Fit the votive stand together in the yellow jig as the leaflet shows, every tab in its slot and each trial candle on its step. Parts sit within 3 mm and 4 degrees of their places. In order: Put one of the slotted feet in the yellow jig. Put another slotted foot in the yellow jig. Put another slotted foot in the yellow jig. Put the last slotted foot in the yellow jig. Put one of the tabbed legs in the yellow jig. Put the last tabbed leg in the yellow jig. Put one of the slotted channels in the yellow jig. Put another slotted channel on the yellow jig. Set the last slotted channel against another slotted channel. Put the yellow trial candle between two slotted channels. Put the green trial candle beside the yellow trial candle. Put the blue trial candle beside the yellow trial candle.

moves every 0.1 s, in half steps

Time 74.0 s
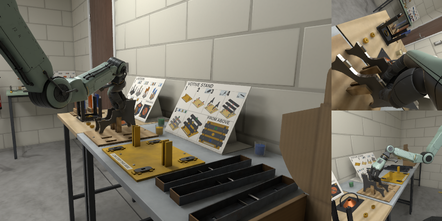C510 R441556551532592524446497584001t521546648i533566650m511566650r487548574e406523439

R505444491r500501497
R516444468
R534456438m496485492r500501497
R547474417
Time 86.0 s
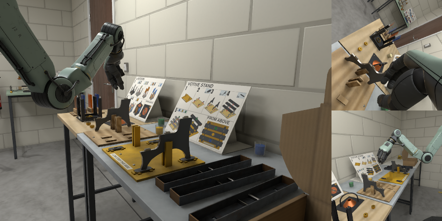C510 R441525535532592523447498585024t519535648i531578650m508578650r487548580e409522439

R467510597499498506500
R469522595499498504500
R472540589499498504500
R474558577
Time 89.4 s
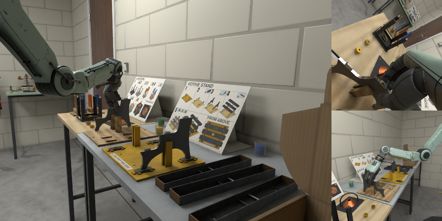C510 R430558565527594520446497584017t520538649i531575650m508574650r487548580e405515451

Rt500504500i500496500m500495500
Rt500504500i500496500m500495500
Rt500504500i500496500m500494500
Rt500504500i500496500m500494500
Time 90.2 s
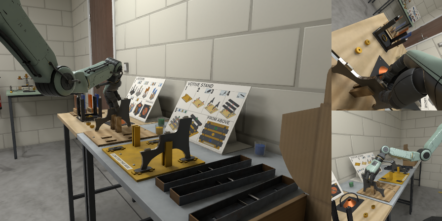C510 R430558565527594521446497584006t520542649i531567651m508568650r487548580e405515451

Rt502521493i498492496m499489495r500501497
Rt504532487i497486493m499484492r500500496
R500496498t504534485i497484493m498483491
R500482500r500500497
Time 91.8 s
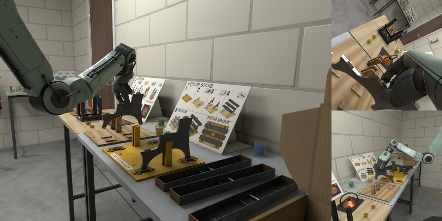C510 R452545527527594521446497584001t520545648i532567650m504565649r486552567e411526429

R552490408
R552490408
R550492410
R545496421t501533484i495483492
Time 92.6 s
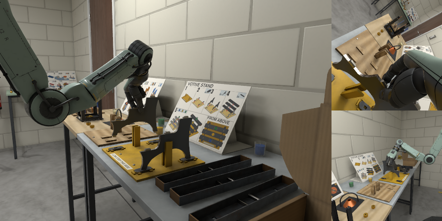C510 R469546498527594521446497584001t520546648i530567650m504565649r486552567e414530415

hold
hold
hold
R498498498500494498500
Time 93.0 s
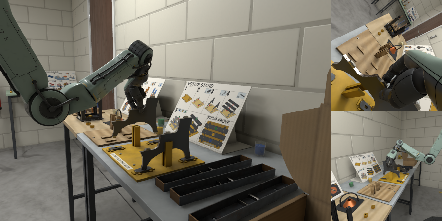C510 R469546498527594520446497584001t520546648i530567650m504565649r486552567e414530415

R498500498500488498500
R498500500500488498500
R498502500500488498500
R498514498500492500500t499532485m502483491
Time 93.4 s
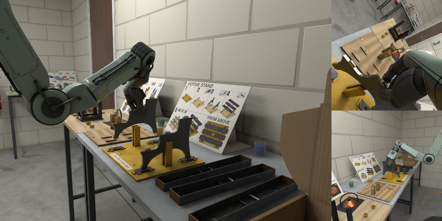C510 R469548498526594523439498579001t520546648i530567650m504565649r486552567e415530416

R498526498
R498530498
R498528498t499532485m504482490
R498522498
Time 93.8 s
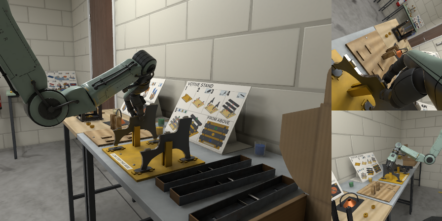C510 R469555498526594523438498578001t519546648i529567650m503565649r486552567e413531414

R498516498
Rt498532485m500485492
R498498498m499486493
hold
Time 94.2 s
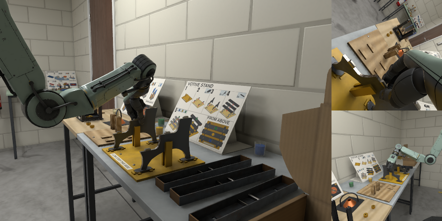C510 R469558498526594523438498578001t519546648i530567650m508565650r486552567e413531414

hold
R500500498t498517494i499491497m499493497
Rt501500500i500499500m500499500
R500498498t500499500i500501500m500501500
R500494498
R500478498t499500499i500500499m500500499
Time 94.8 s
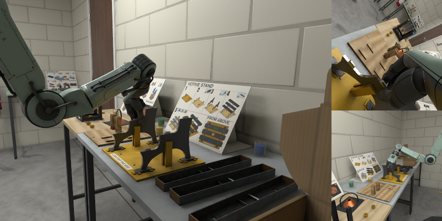C510 R469557498526594523438498578005t520544649i530569650m508568650r486552567e413531414

R502456498t500499499i500501499m500500499
R509432491502500498500t500495499i499504499m500504499r500500501
R521422479503500496500t500492500i500509500m500510500r500498505
R540430459505500495500t500490501i501511501m500512501r500499506
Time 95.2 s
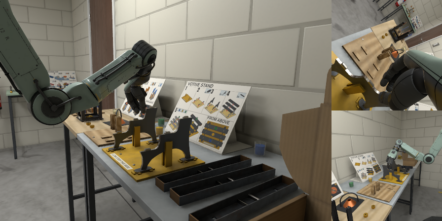C510 R471544495528593524438498578013t520540648i529573649m508571649r487551568e417529415

R558446443509500493500t500489501i501511501m500512501r500499506
R569468432511500489500t500488501i501511500m500511500r500499506
R574484429512500487500t500488500i500511500m500511500r500499505
R574496427512500487500t500488500i500511500m500511500r500498505
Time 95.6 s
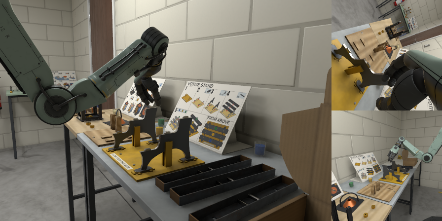C510 R486535481535588532438496578041t519526649i531588650m508586650r487550577e423528410

R574502427510502487500t500489500i500511500m500511500
R574502427505506491500i500506500
R574500429500510498500
R574498429495512505500
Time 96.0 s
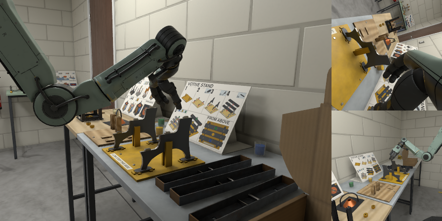C510 R503535465541584535440495580062t519516649i531597650m508597650r487548579e428527403

R572496427491512509500
R570492425489510511500
R567492422488508513500
R563502422488504513500
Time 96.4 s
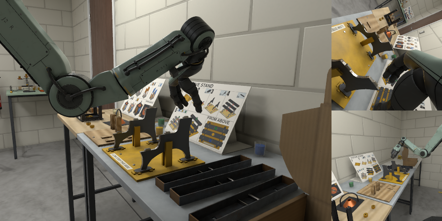C510 R518534448535590527447496584062t519515649i531597650m508597650r487548579e442519398

R556520427488502513500
R544552443488502513500
R531580462488500515500
R521596479488500515500
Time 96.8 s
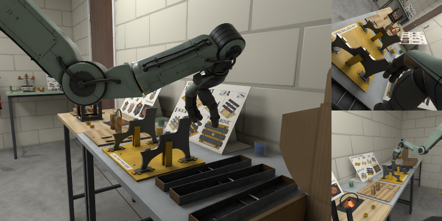C510 R528545434525595519447497585062t519515649i531597650m508597650r487548579e451512394

R514600488489500511500
R507598493491500509500
R504590497493500505500
R502572500496500501500
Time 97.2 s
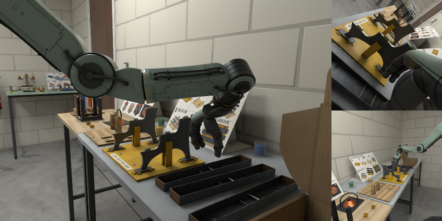C510 R530567432517598513447498585062t519515649i531597650m508597650r487548579e455508395

R500552500
R498526502
R498508502
hold
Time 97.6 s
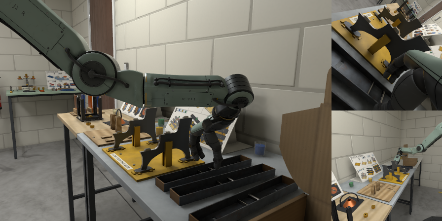C510 R530574432517598513447498585062t519515649i531597650m508597650r487548579e456507395

R500500500
hold
hold
R502514502
R501528504498502502500
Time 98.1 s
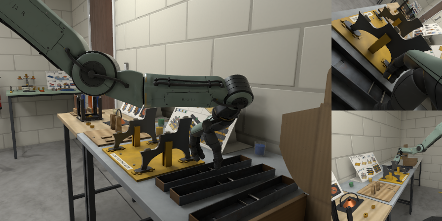C510 R530576432517598513447499585062t519515649i531597650m508597650r487548579e456507395

R502532502
R502530500500500500500
R500518500
hold
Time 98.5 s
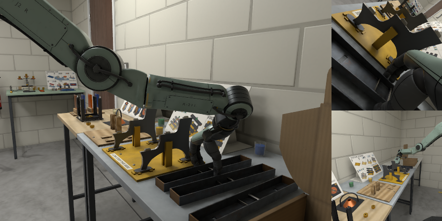C510 R530582432516598512448499585062t519515649i531597650m508597650r487548579e458504396

hold
Rt500504500i500498500m500498500
Rt500507500i500495500m500495500
hold
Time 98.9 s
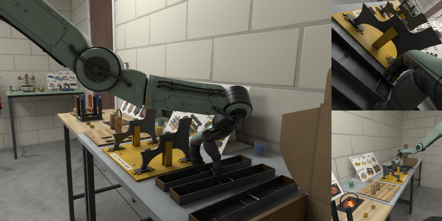C510 R530582432517598512448499585057t519518649i531595650m508595650r487548579e458505396

Rt500505500i500495500m500495500
Rt500504500i500495500m500495500
Ri500495500m500495500
Rt500499500i500499500m500499500
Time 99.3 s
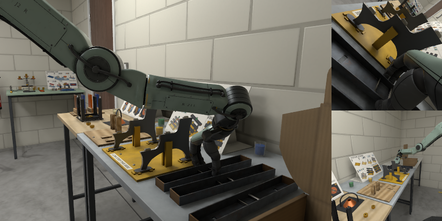C510 R530582432517598512448499585048t519522649i531590650m508590650r487548579e458505396

Rt501510498i500495499m500495498r500500499
Rt502522495i499490498m499490497r500500496
Rt502531492i499485497m499486496
R500496500r500500496
R500478500500502500500t503530493i499484497m500484496r500500497
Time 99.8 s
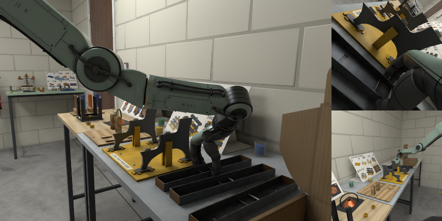C510 R530582432517598512448499585045t519525648i531589650m508589650r487548575e458505396

R500458500500506500500r500500497
R498436502500514498500t502530492r500501497
R494420501500520500500r500501497
R490414501500522500500
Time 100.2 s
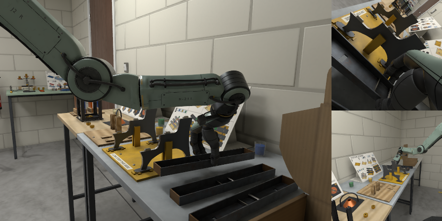C510 R530570432518598510456499590044t520525649i531588650m509589650r487549572e452511395

R486414500500524500500r500501497
R482418502502526500500
R475418503502528500500
R467420502500528500500r500501498
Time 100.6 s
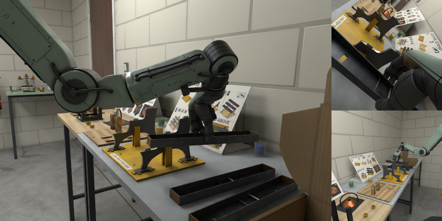C510 R526552432519598506475499597044t520525649i531588650m509589650r487550569e444517394

R457426502500528500500
R447434503500530500500
R435444504500532500500
R425454502500534500500
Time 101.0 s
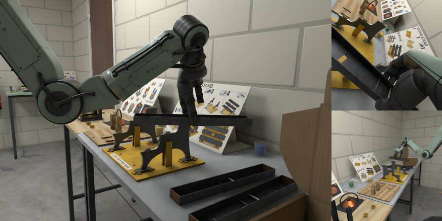C510 R515539433521598501499499600044t520525649i531588650m509589650r487551567e434524395

R417468503500534500500
R413482505500534500500
R411492504500534502500
R411500504500534502500
